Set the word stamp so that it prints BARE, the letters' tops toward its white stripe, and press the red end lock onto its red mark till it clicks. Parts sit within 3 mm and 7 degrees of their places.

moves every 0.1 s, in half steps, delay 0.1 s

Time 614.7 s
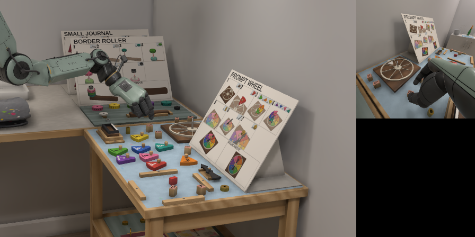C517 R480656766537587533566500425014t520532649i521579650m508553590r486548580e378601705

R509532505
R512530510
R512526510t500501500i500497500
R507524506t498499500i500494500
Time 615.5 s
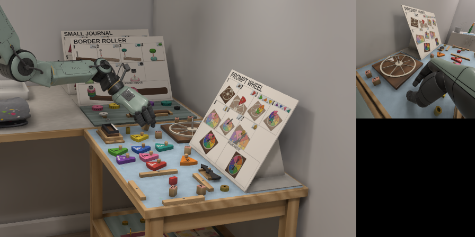C517 R483662769538586534566501425009t527534648i521572651m508553590r486548580e381599708

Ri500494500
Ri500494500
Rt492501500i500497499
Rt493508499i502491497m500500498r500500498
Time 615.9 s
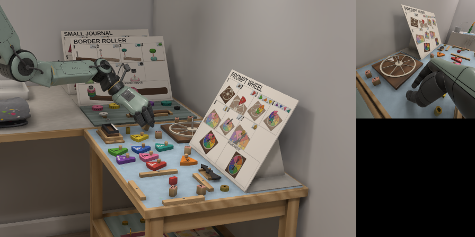C517 R483662769538586534566501425006t528534648i522565651m508553590r486548580e381599708

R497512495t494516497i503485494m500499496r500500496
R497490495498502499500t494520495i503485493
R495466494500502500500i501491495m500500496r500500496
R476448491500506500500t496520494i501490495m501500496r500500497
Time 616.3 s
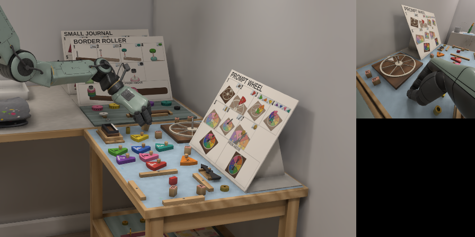C517 R483661768538586534565501424000t525539648i525552647m508552586r486548576e380600707

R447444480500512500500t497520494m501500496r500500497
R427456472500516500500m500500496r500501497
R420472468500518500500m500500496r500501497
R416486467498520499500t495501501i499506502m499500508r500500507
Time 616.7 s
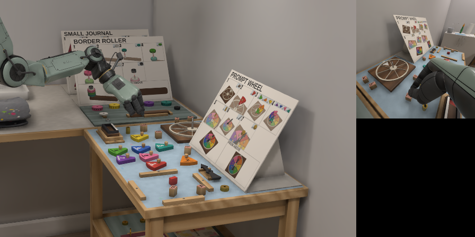C517 R471650763541586531558501418000t524543648i523556648m508552581r486549572e371604701

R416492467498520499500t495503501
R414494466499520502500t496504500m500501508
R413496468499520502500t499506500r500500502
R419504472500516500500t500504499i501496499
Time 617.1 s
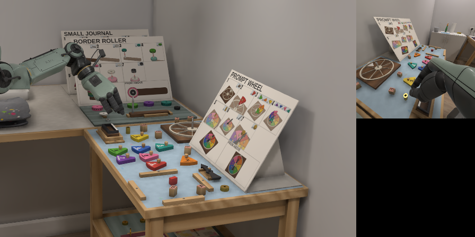C517 R453648755545586524545501411000t520546649i522563651m508552589r486549579e362608695

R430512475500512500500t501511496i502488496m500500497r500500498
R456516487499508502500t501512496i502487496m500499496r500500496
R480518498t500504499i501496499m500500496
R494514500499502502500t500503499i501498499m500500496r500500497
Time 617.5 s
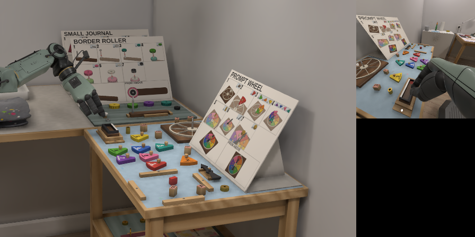C517 R440650751547586521538501408000t520547649i523561650m508552586r487549576e358609691

R498506499t500503499i500500499r500501497
Rm500500499r500501499
Ri500501500m500500502r500500501
Rt500504499m500500503r500500503
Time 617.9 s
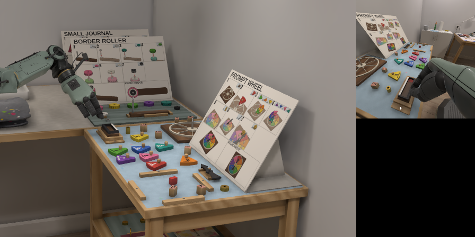C517 R440651751547586520538501407000t520545649i523560650m508552583r487549574e358609691

hold
Rm500500502r500500502
Ri500502501
Rt500503499
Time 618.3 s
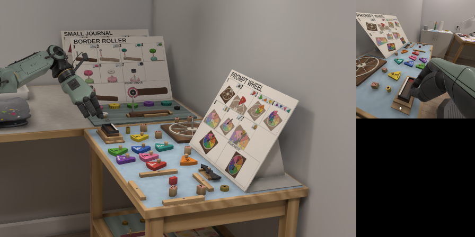C517 R440651751547586520538501407000t520545649i523560650m508552587r487549577e358609691

hold
Rt500505498i500498499m500500499r500500499
R502500501m500500498r500500498
R515500506500498500500t500500499i500503500m500500499r500500499
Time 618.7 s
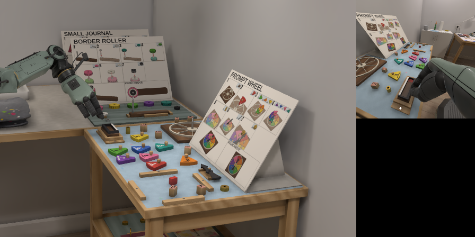C517 R440651751547586520538501407000t519546649i523560650m508552586r487549576e358609691

R536498513500494500500t500492500i498514502m500500502r500500502
R562498522500490500500t500486500i498520501m500500504r500499504
R583500531498484501500i497523501
R592502535498480501500i498514499
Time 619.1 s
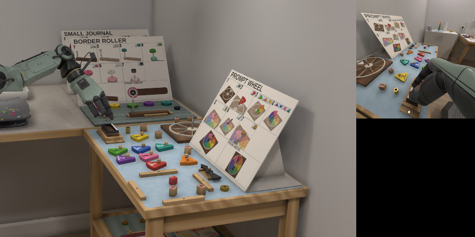C517 R452651756545586523545501411012t519533649i521577651m508552589r487548579e364607697

R594506536500478500500t500498500i499504499
R587512532501480498500
R573518528501484498500
R548522520500488500500t500501500
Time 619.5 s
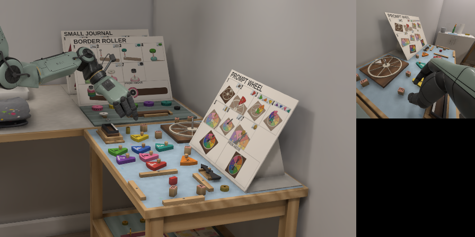C517 R471654764541587529557500418016t519531649i521581651m508552590r487548580e373603704

R524520511
R510512503501498498500
hold
R498500499
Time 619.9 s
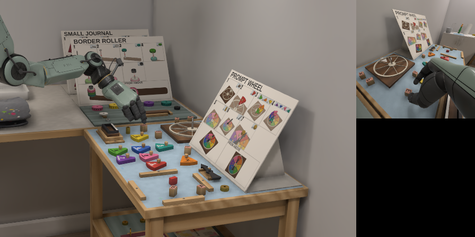C517 R474657766540587530559500420015t519532649i521581650m508552590r487548580e375602705

hold
hold
R503508503
R509518505
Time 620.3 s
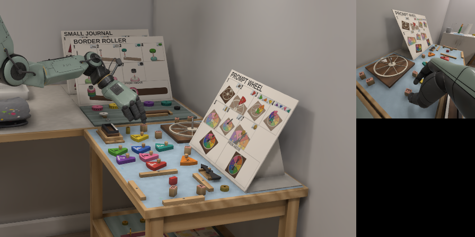C517 R474658766540587530559500420015t519532649i521581650m508552590r487548580e375602705

R510522507
R510524509
R508522507
R509516505t500501500i500498500
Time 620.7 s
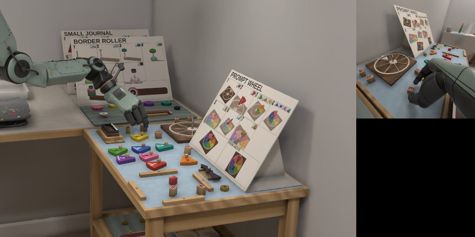C517 R477663768540587530559500419015t519532649i521581650m508552590r487548580e378600708

R505510504t500504500i500495500
R501506502t500504500i500495500
Rt500504500i500495500
R500500500t500504500i501495500
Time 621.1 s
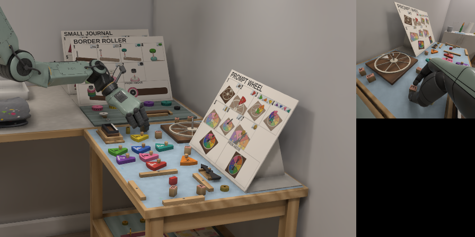C517 R478664768540587530559500419009t520536649i521576651m508552590r487548580e379599709

Ri501495500
Rt500504500i501495500
Rt500504500i501494500
Rt500503499i500496498
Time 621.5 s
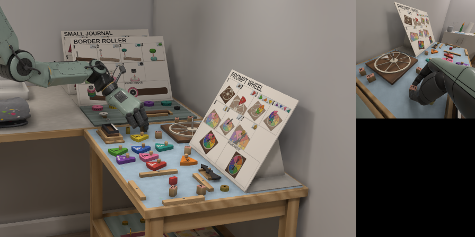C517 R478664768540587530559500419003t520539649i522571651m508552590r487548580e379599709

R500498500t501510497i502489496m500500497r500501497
R500482500t502517494i503483493m500499496r500500496
R493462496500502500500t502518494i503481493
R467448486500508500500t502518494m500500496r500500497
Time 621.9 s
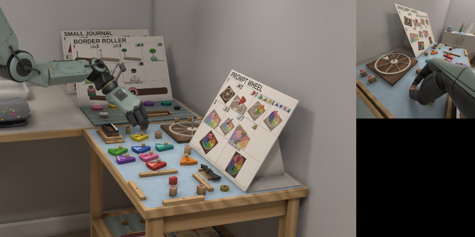C517 R477660768540587530559500419001t520541648i522570650m508552586r487548576e378600708

R439446474500512500500m500500496r500500497
R421458464500516500500m500500496r500500497
R409474461500518500500m500500496r500501497
R406486460498520499500m500500496r500501497
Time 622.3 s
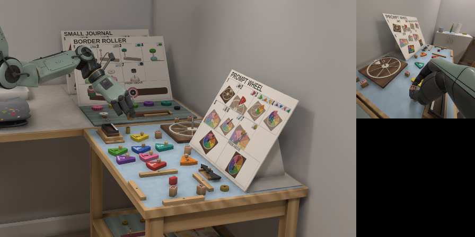C517 R461651760544586525549501413001t519541648i522570650m508552581r487549572e368605700

R408494458498520501500
R415502463499516502500m500501497r500501497
R424510469500512500500
R449516483500508500500
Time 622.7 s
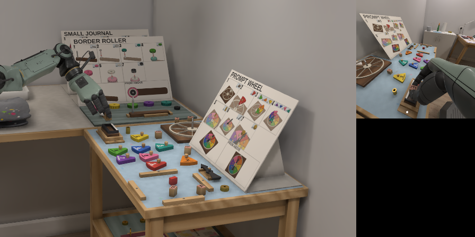C517 R442650752547586520539500408001t519541648i522570650m508553577r486550569e359609692

R476520495499506502500m500501499r500502499
R494514500
R499506502
hold
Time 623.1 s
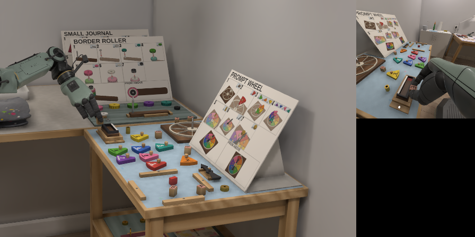C517 R439653751547587519536500407002t519541648i522570650m508554576r486552568e358609692

hold
hold
R500500500
hold
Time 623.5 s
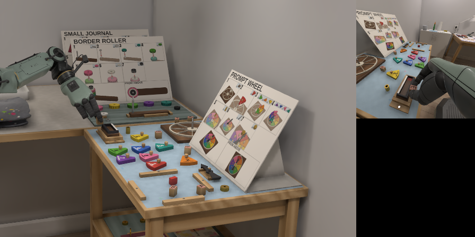C517 R439653751546587519536501407002t519541648i522570650m508554576r486552568e358609692

hold
R513502506500502500500
R525502514500506500500
R528504519500506500500
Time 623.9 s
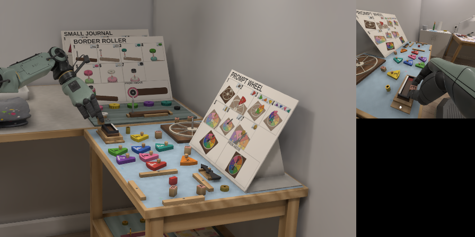C517 R442654753547587518534501406002t519541648i522570650m508554576r486552568e360608695

R525504516500506500500
R518502509
R511500505500502500500
R503504503
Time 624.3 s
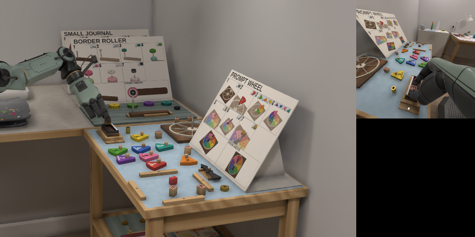C517 R446654755547587516531500405002t519541648i522570650m508554576r486552568e363606699

R501506502t504518494
R499510502
R500510500
R500508500
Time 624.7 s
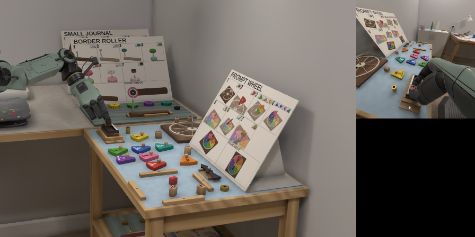C517 R446656756547587516531500405002t520541648i522570650m508554576r486552568e364606700

R500506500
R499504504
hold
R499500502
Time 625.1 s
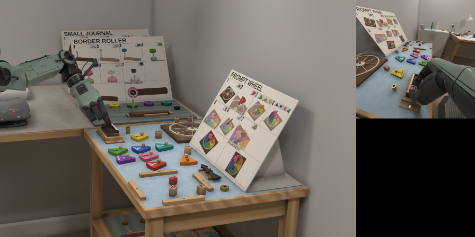C517 R446657756547587516531500405002t520541648i522570650m508554576r486552568e364606700

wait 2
Rt501509497i501491497
Rt499500500i500499500
Rt500499500i500501500
hold
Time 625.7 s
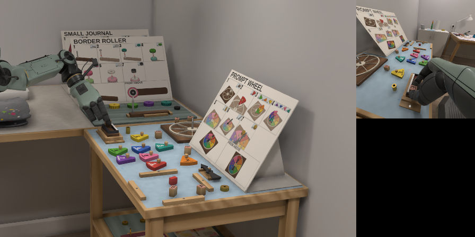C517 R446657756547587516531500405004t519539648i521571650m508554576r486552568e364606700

Rt501500500i500501500
Rt501499500
Rt500496500i499504500
hold
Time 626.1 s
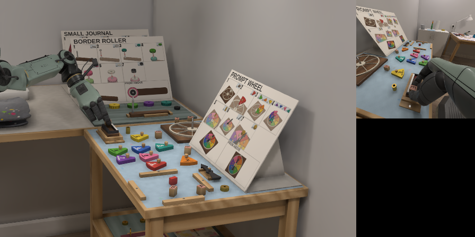C517 R446657756547587516531500405007t520537648i521573650m508554576r486552568e364606700

Ri500504500m500500502r500499502
Rt501500500i500502500m500498505r500497507
Rt500501500m500497506r500497508
Rm500501506r500498508
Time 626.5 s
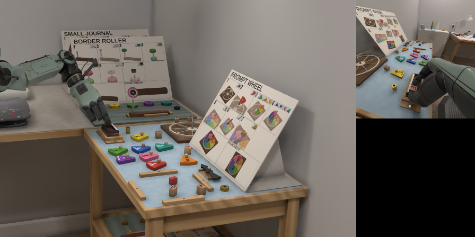C517 R446657756547587516531500405010t520535648i521577650m508552581r487549574e364606700

Rt499500500m500500505
Rr500500503
Rm500500503
R500490500t500497500i499503499m500500503r500500501
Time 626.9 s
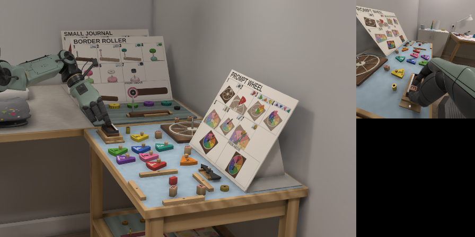C517 R446657756547587516531500405010t519536648i521577650m508552586r487549579e364606700

R500472500t500494500i499506499
R508462479501502498500i499505500m500500503
R523464444501506498500
R532474418501510496500
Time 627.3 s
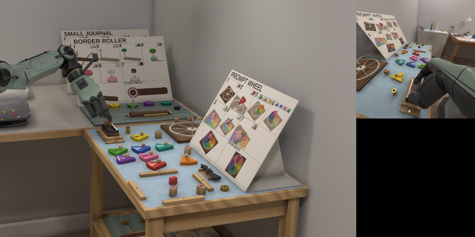C517 R448650751548586515530501404018t519530648i520583650m508552590r487548579e363607697

R536488406500514494500
R536498404500514494500
R538502407500516492500
R536504406500518492500
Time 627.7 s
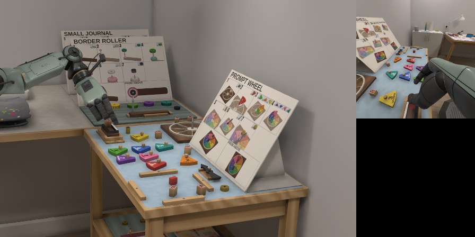C517 R457649730553584511520501402018t519530648i520583650m508552590r487548579e361609688

R536504404500518492500
R538504405500518492500
R538504405498518491500
R538504407499520489500
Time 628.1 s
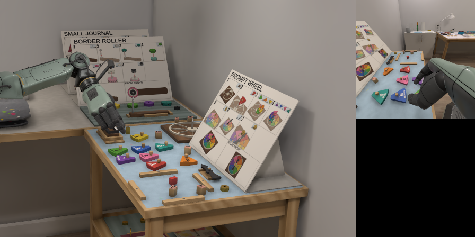C517 R465649709559581504507501400018t519530648i520583650m508552590r487548579e360610682

R536504406499520489500
R536506406498520491500
R538506407498520491500
R540504407496520491500
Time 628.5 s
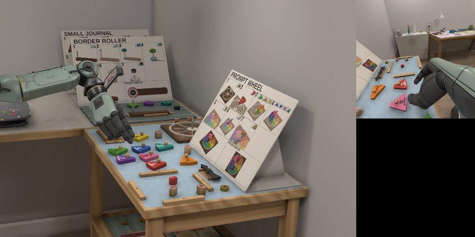C517 R474650688564577496492501400018t519530648i520583650m508552590r487548579e361610680

R538504407496520491500
R538504407498520491500
R538504407498520491500
R540504407496518491500
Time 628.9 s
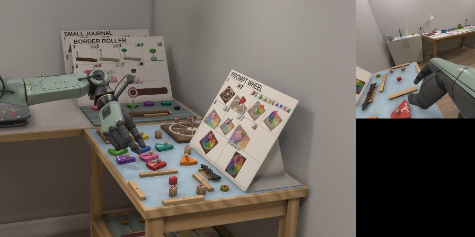C517 R483651667567573485478501402019t519530648i520583650m508552590r487548579e366609679

R540504407496518493500
R540508407498516493500
R542510408498514493500
R540514412497514495500
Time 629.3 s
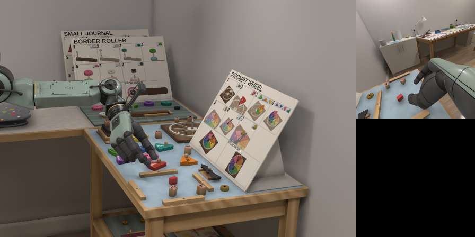C517 R492653646569569477467501406019t519530648i520583650m508552590r487548579e375607677

R538520421497512497500
R531524443497508497500
R522522469499506498500
R512514489
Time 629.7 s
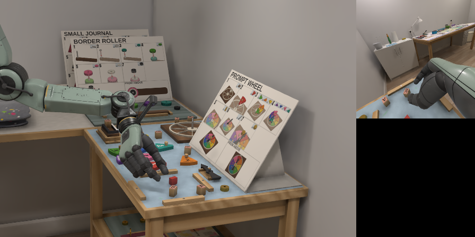C517 R499657633568567471461500408019t519530648i520583650m508552590r487548579e385604675

R502506499
R500502500
hold
hold
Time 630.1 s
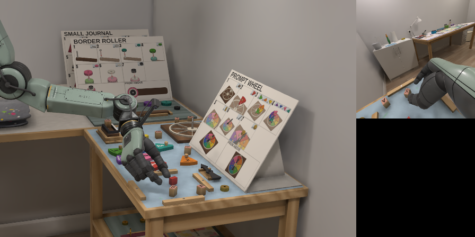C517 R499658632568567471460500408019t519530648i520583650m508552590r487548579e386604675

hold
R509508496
R517516491500498500500
R522520488
R522522488
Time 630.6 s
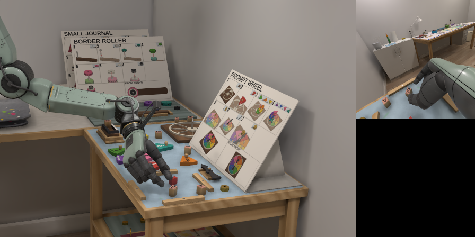C517 R501661631568567471461500408019t519530648i520583650m508552590r487548579e390602674

R519520491
R516514494t500502500i500498500
R509508496t500505500i500495500
R505504497i500494500
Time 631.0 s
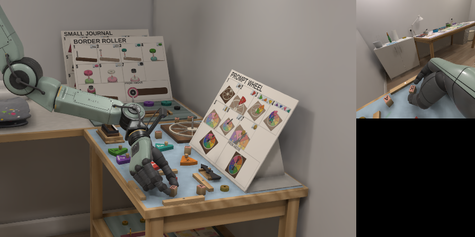C517 R506665629568567471461500408017t519531648i520582650m508552590r487548579e396599674

Rt501504500i501494500
R502502501t500503500i501494500
Rt500503500i501494500
Rt500503500i500497500
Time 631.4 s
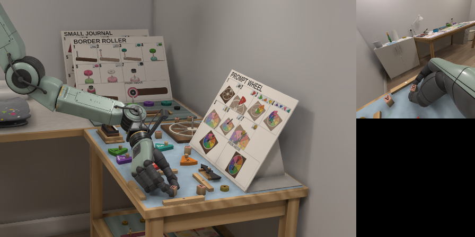C517 R506665629568567471461500408009t520536648i521575650m508552590r487548579e396599674

Rt501505499i501494498m500500499r500500499
Rt501512496i502487495m500500496r500500497
R500496500500498500500t502518494i503482493r500500496
R499480502500496500500m500500496
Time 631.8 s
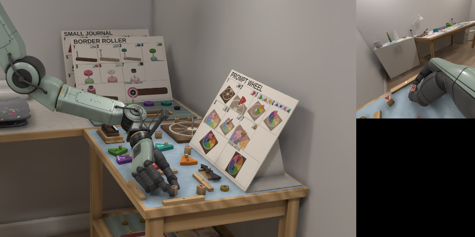C517 R506665629568567471461500408007t520536648i521572650m508552587r487548577e396599674

R499466504500494500500t502518494i503483494m500500496r500500497
R491462516500484500500t502518495m500500496r500500497
R483464528500474500500m500500496r500500497
R477472535500468500500m500500496r500501497
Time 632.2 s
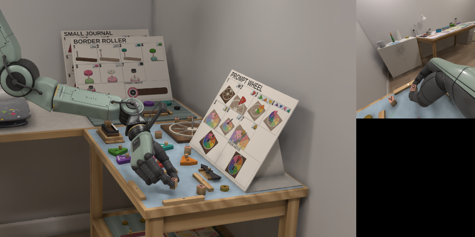C517 R505658632570568478470500405006t520537648i522572650m508552582r487549573e385604674

R476478539499464498500
R477486541499464498500m500500496r500501497
R478492539501464498500
R481494536500462500500m500501498r500501497
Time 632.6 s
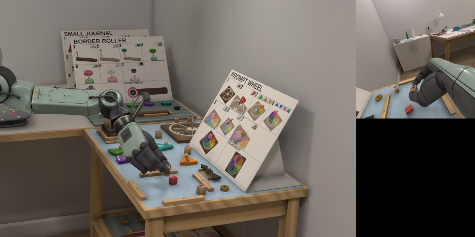C517 R500654641574567497496500400006t520537648i522572650m509553578r487550570e369609673

R480496534500462500500
R482496534501464498500
R482498534501464498500
R482498532500464500500
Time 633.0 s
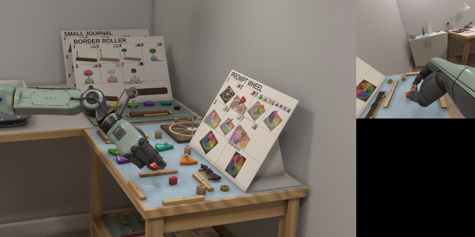C517 R496653650572567517523500403007t520537648i522572650m509553576r487551567e358610673

R485500531502464501500
R485500529502464501500
R485500529501464498500
R487498530501466498500
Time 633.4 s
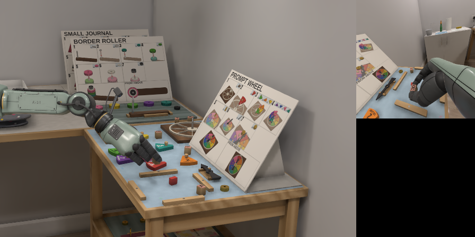C517 R492653658564568536549500413007t520537648i522572650m509553576r487551567e352611673

R488498528500466500500
R488498528500466500500
R487500530502464501500
R488500532502464501500
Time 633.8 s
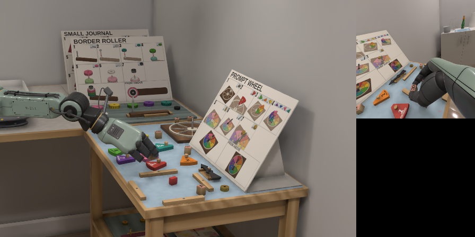C517 R489652665554567551569500428007t520537648i522572650m509553576r487551567e351611673

R488500532500464500500
R488500532500462500500
R488498532502462501500
R488498534501462502500
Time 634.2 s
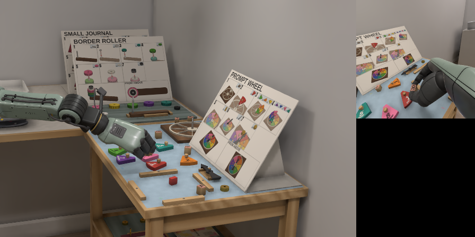C517 R486652672538567564586499449007t520537648i522572650m509553576r487551567e354611672

R488500534499462502500
R487500536500462500500
R489500538502464501500
R486500540501464502500t503518494m500501499r500501500
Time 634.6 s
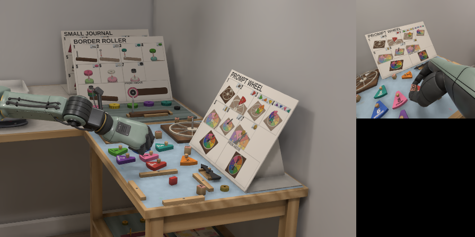C517 R482652680519567572597499475007t520537648i522572650m509553576r487551567e360610670

R486498540499462502500
R486498542500462500500
R485498544502464501500
R484500547499464502500
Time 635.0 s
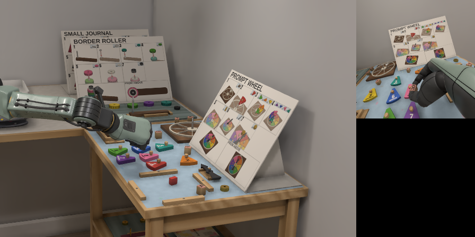C517 R478651690499567574600499503007t520537648i522572650m509554576r487551567e367609668

R482500553499462502500
R479498558499464502500
R473498569499468502500
R467496578502476501500
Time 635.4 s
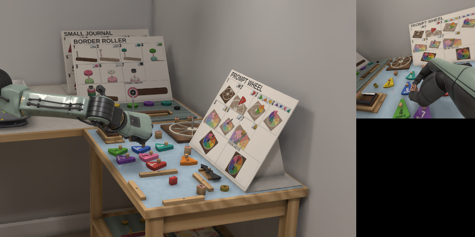C517 R473651702479568571596500529007t520537648i522572650m509554576r487551567e374608668

R460498586
R456498591500498500500
R454496593
R456498593
